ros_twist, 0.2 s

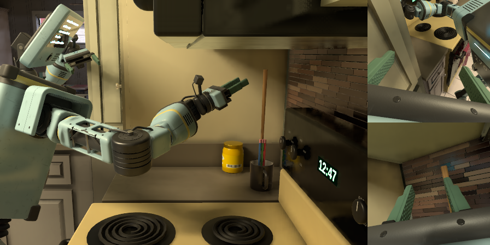R 522 -617 364, 75 -48 45, -54 -84 1, 50. L 393 82 401, -23 -90 -37, -89 35 -30, 110. Camera -461 -1203 459, 75 63 -20, 65 -76 0

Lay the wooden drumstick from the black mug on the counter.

right_twist: {linear: {x: 0.001, y: -0.092, z: -0.016}, angular: {x: 0.01, y: 0.07, z: -0.47}}
right_gripper: {position: 0.050}
left_twist: {linear: {x: 0.000, y: 0.000, z: 0.000}, angular: {x: 0.00, y: 0.00, z: 0.00}}
left_gripper: {position: 0.110}
